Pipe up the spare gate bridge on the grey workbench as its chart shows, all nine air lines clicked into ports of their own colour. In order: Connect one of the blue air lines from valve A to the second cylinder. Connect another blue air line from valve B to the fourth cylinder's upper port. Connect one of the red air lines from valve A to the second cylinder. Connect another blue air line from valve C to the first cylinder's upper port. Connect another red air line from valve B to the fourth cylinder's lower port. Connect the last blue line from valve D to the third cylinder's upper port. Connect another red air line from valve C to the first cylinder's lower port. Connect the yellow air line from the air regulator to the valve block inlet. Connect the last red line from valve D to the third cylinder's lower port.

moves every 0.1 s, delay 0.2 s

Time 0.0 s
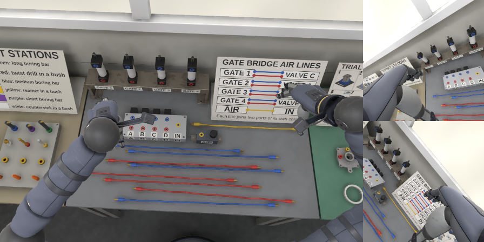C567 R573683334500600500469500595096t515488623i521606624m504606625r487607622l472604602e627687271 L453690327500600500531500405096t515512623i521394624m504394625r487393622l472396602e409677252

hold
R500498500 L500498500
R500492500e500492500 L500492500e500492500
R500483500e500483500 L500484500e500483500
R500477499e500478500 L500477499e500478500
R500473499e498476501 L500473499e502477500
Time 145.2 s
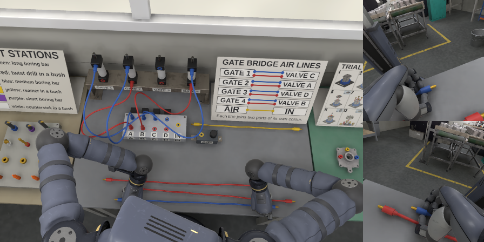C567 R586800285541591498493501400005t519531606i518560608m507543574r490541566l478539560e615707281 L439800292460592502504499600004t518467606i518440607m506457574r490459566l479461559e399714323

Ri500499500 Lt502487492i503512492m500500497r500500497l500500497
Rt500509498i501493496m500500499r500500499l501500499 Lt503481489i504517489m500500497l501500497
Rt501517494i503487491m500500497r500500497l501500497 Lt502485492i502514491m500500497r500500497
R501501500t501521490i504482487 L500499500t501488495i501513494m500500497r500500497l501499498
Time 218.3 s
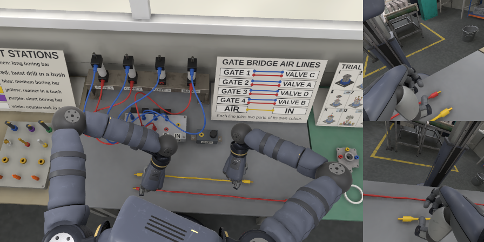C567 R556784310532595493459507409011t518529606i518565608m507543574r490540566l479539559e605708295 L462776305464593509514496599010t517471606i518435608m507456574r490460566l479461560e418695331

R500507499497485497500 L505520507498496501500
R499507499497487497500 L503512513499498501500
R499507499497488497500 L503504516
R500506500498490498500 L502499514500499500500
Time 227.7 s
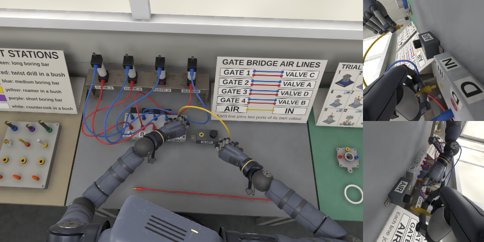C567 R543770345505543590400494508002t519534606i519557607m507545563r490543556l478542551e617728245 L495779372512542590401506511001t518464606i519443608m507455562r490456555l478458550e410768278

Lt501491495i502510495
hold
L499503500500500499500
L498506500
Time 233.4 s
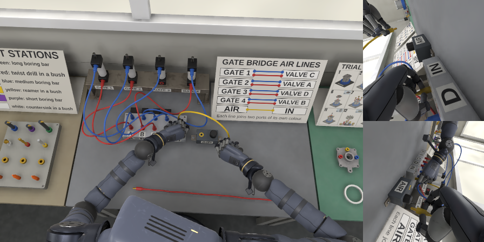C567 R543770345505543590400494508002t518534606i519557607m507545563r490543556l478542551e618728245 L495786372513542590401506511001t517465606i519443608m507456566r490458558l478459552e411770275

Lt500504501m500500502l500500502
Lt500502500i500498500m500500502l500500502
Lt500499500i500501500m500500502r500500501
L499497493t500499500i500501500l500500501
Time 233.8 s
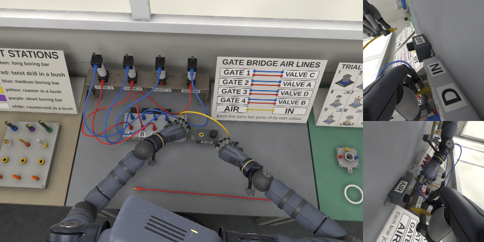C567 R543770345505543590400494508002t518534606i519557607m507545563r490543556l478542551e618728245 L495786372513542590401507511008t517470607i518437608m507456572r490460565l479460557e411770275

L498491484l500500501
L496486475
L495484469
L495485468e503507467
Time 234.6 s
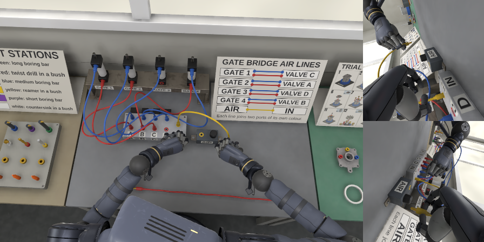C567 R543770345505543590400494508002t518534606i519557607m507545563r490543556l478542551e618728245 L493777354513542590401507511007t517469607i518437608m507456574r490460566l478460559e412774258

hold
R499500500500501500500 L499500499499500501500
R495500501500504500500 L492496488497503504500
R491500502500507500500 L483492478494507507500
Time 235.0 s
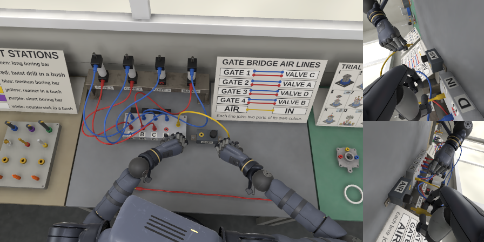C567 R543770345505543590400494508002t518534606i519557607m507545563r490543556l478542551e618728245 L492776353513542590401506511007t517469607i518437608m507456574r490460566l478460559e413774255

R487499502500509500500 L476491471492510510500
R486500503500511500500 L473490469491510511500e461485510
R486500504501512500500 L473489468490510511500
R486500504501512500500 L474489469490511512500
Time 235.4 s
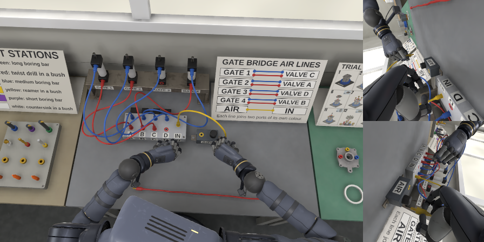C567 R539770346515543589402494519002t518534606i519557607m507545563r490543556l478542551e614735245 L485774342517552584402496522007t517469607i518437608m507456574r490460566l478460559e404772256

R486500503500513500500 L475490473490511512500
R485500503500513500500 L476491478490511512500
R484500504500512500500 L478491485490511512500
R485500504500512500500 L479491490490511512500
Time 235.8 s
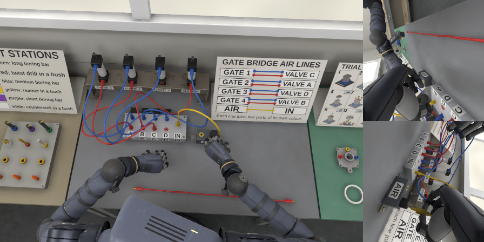C567 R534770347532542585408494538002t518534606i519557607m507545563r490543556l478542551e603750245 L474770329519566573409484538007t517469607i518437608m507456574r490460566l478460559e389764261

R486500504500512500500 L480491492490511512500
R486500504500512500500 L480491492490510512500
R485500504500512500500 L479491492490510512500
R485500505500512500500 L479492492490511512500
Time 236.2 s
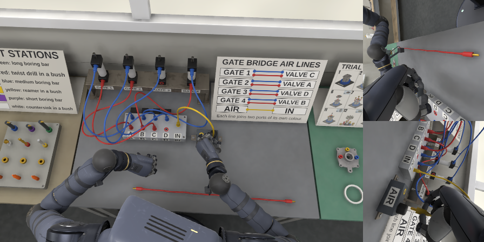C567 R528770349546542578416494554002t518534606i519557607m507545563r490543556l478542551e587763247 L465766324517579560420475555007t517469607i518437608m507456574r490460566l478460559e381757271

R486502509501512500500 L480492493490511512500
R487504515501511500500 L480492493490511512500e492478523
R491507520500508500500 L481491493491510511500e489473523
R496509521500504500500 L481492493491509511500e489474520
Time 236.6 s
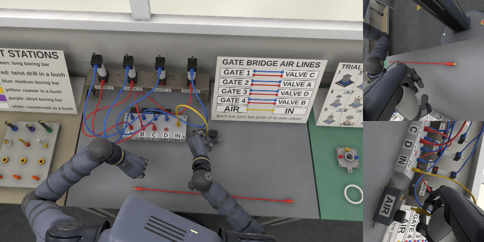C567 R522771351560542568427493568002t518534606i519557607m507545563r490543556l478542551e569772249 L456763319511588545435471571007t517469607i518437608m507456574r490460566l478460559e379750281

R499511517500502500500 L484493494492508510500e492477517
R501512511t502508496i501492495 L488494495494507508500e493480513
R501508505 L493497497496504504500e496488507
hold
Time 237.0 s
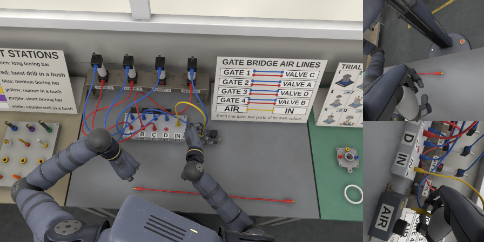C567 R521775359564542564432494573002t518534606i519557607m507545563r490543556l478542551e560773255 L448760316502594534450472582007t517469607i518437608m507456574r490460566l478460559e374739290

hold
Rt500510496i502491496
hold
R501504498
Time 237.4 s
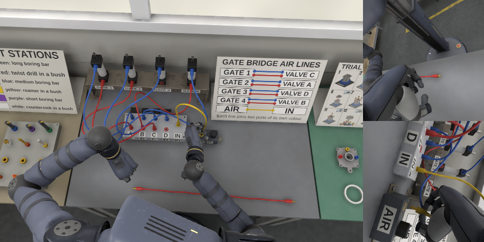C567 R521777360564542564431494573002t519534606i519557607m507545563r490543556l478542551e560773256 L446760315501595531453473584007t517469607i518437608m507456574r490460566l478460559e373736291

R501507497500499500500
R501507498
R501506499
R501505500
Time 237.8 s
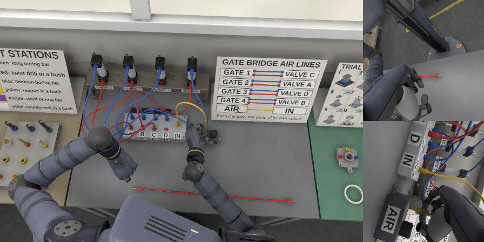C567 R521779359563542565431494572002t518534606i520557608m507545563r490543556l478542551e561773254 L446760315501595531452473584007t517469607i518437608m507456574r490460566l478460559e373736291

R500504500
R500504500
R500504499
Rt501512493i501488493
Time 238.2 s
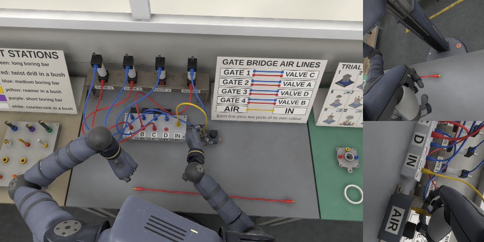C567 R521780359563542565431493572002t518534606i520557608m507545563r490543556l478542551e561773254 L446760315501595531452473584007t517469607i518437608m507456574r490460566l478460559e373736291

R500502500499500500500t501514492i501486492
Rt502516491i502484491
R501502500t502518490i502483489
Rt503520488i503481487
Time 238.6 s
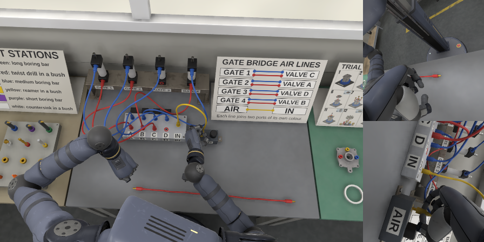C567 R521781360563542565431493572001t518535606i520557608m507545563r490543556l478542551e561773253 L446760315501595531452473584007t517469607i518437608m507456574r490460566l478460559e373736291

Ri504481487
hold
hold
R499505500
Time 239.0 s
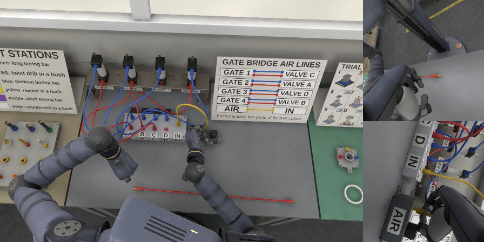C567 R521781359563542565431494572001t518535606i519557608m507545563r490543556l478542551e561773254 L446760315501595531452473584007t517469607i518437608m507456574r490460566l478460559e373736291

R498508499
R498511498
R500510498
R500511498
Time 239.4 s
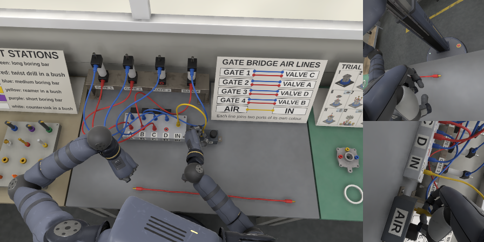C567 R521782359563542565431493572001t517535606i518557608m507545563r490543556l478542551e561773253 L446759315501595531452473584007t517469607i518437608m507456574r490460566l478460559e373736291

R501511498
R502511498
R503509499
R503509500
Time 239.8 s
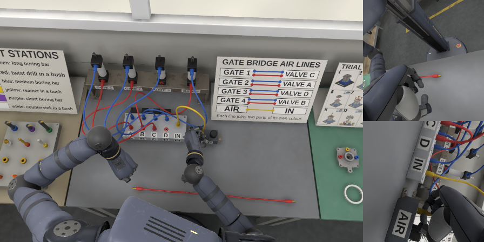C567 R521784359563542565431493572001t516535606i518557608m507545563r490543556l478542551e560774252 L446760315501595531452473584007t517469607i518437608m507456574r490460566l478460559e373736291

R503509501
R502509501
R501509500
R501506500
R501502501
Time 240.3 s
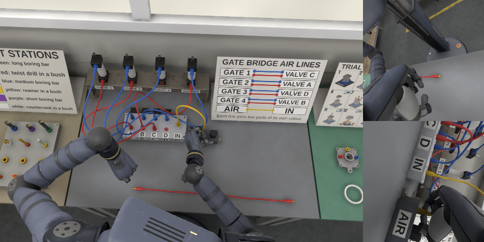C567 R521784359563542565431493572001t516535606i518557608m507545563r490543556l478542551e560774252 L446759315501595531452473584007t517469607i518437608m507456574r490460566l478460559e373736291

R500499501
R500497501
R500497501
R500497501t502517490i503484490
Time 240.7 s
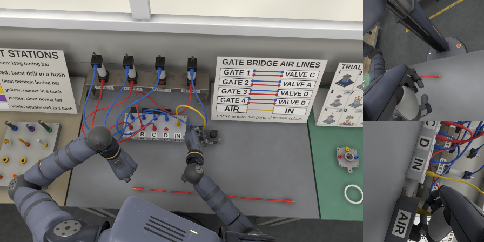C567 R521784359563543565431494572001t517535606i518557608m507545563r490543556l478542551e560774253 L446760315501595531452473584007t517469607i518437608m507456574r490460566l478460559e373736291

hold
Rt502519488i504482488
Rt503521487i504480486
hold
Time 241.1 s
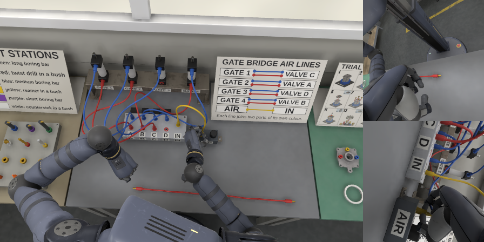C567 R521783359563542565431494572001t518535606i519557608m507545563r490543556l478542551e560774253 L446759315501595531452473584007t517469607i518437608m507456574r490460566l478460559e373736291

hold
R500500500
hold
hold
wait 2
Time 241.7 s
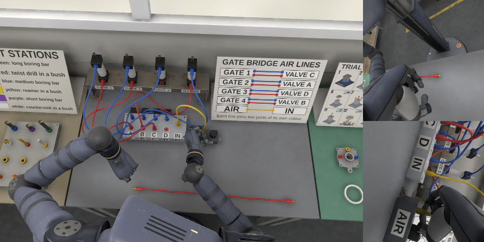C567 R521783359563542565431494572001t518535606i519556608m507545563r490543556l478542551e560774253 L446760315501595531452473584008t517469607i518437608m507456574r490460566l478460559e373736291

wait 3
Lt500501500i500499500
Rt502519489i504483489m500500501r500499501 Lt500502500i500498500
Rt501510495i502492495m500499505r500498504l501499504
Rt500499500i500503499m499499509r500498508l501498507
Rt500497501i499506500m499501508r500498508
Rt500497501i499506500m500500506l500499504
Rt500497500i499504500m500500502r500500502
Ri500501500m500500502r500500501l500500502
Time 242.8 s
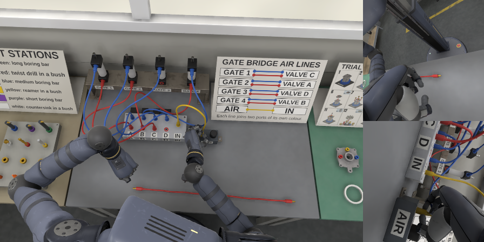C567 R521783359563542565431494572005t518532607i518561608m506544571r490540564l479540558e560774253 L446759315501595531452473584010t517471607i518435608m507456574r490460566l478460559e373736291

Rt500500499m500500501r500500501l500500501
R494495494i500499500 L501500498500501501500
R484488484t500501500 L503500497499502502500e502496506
R476482474499499499500e488503493 L504500496498502503500e503494509
R473480468498498499500e495501499 L504500495498502503500e504495509
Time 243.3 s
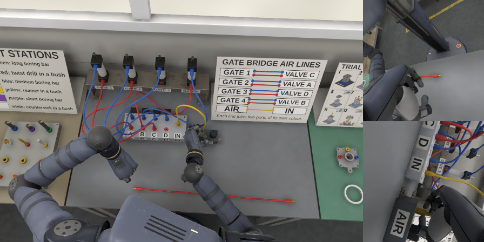C567 R520783359563542565431494572008t518531606i518563608m506544574r490540566l479539560e560774253 L447760315500595531453473584010t517471607i518435608m507456574r490460566l478460559e373736292

R482483471494495498500e505499502 L505500495498503503500e505496510
R498489478490491496500e516496503 L506499495497504503500e506495511
R510495484488488495500e525494504 L506500494497504504500e507496511
R515497488487487495500 L506500494497504504500e507496511
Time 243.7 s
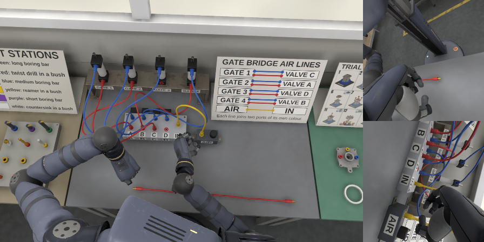C567 R510775346561544566428498569007t518531606i518563608m506544574r490540566l479539560e558774251 L448760313497596529457473586010t517471607i518435608m507456574r490460566l478460559e375734296

R516497490487488495500 L506500494497504504500e508496512
R516498491488488495500 L506500494497504504500e509496512
R516499490488488495500 L505500494497503504500e509496511
R516498490487488496500 L506500493497503504500e509495511
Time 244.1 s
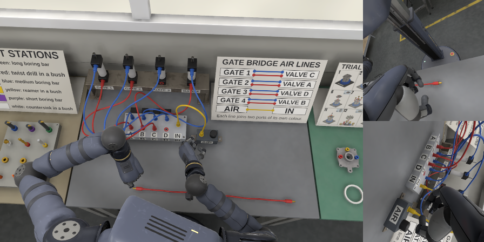C567 R515773340553552567417515553007t518531606i518563608m506544574r490540566l479539560e570771254 L451760310493597524465475590010t517471607i518435608m507456574r490460566l478460559e378732301

R516498490487488496500 L506500493497504504500e509495511
R516498490487487495500 L506500494497504504500e510495511
R516498490487487495500 L505500494497504504500e510495511
R516498490487488495500 L505500494497504504500e510495511
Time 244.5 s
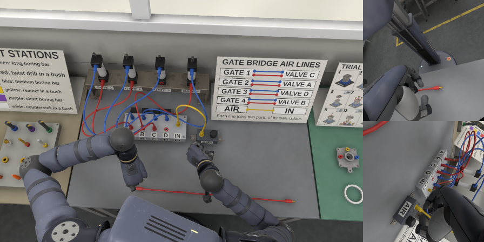C567 R521773336544561566410530532007t518531606i518563608m506544574r490540566l479539560e582764258 L453760307488597521471477593010t517471607i518435608m507456574r490460566l478460559e382730306

R515498490487488495500 L506500494497503504500e510494511
R515498490487488496500 L506500494496503503500e511496509
R515498490487488496500 L506500494496504503500e511496509
R515498490487488495500 L506500493497504504500e511494510
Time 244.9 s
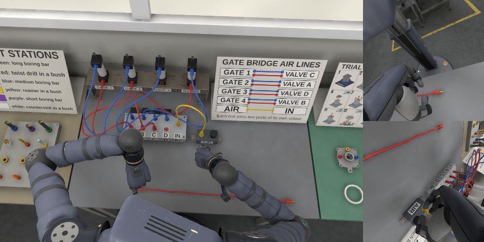C567 R528772331537570562409541508007t518531606i518563608m506544574r490540566l479539560e592757262 L455760305483597517478480595010t517471607i518435608m507456574r490460566l478460559e387727311

R515498490487488495500 L506500494497504504500e512494510
R516499490487488495500 L505501495497504504500e511495509
R516499490487488495500 L505503495497504504500e511496508
R515498490488488495500 L505506495497503504500e511498507
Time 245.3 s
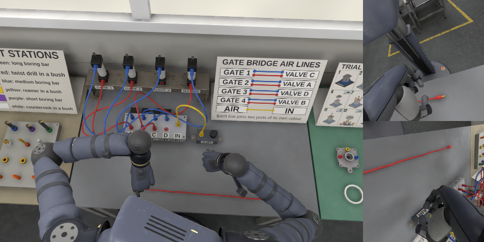C567 R534772326531578554413547483007t518531606i518563608m506544574r490540566l479539560e599749266 L458760302479597513485484597010t517471607i518435608m507456574r490460566l478460559e392725315

R515498490488488496500 L505508496497503504500e511497507
R515498490487487496500 L505508497497504503500e510498506
R516498490487487495500e506487509 L504510498498503503500e509497505
R515498490487488494500e508483510 L503512499498503503500e509499506
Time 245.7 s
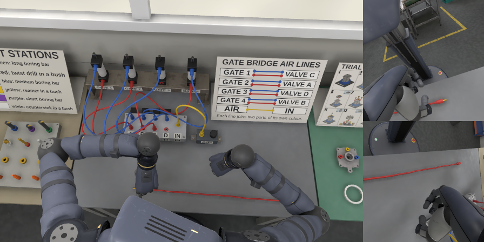C567 R541771322528585545422547458007t518531606i518563608m506544574r490540566l479539560e603744269 L460762300473596510491487599010t517471607i518435608m507456574r490460566l478460559e397724318

R517500489487488495500e511480508 L503513501498503503500e508498504
R520502488488488495500e512479504 L503513501498502502500e508498504
R522505487489489495500e514478500 L503513501498502502500e507498503
R525507486489490496500e515476497 L502513501498502502500e507499503
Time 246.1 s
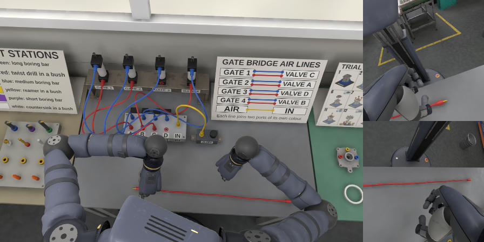C567 R548771317527591533436542436007t518531606i518563608m506544574r490540566l479539560e607737272 L461767299469595508496490599010t517471607i518435608m507456574r490460566l478460559e401723321

R527510486489490496500e515476495 L502514501499502502500e507498503
R528511486490490496500e511482492 L502514501499502502500e507499504
R529511485490490496500 L502513502498502502500e508499503
R529511484490490496500 L502513502498502502500e508499503
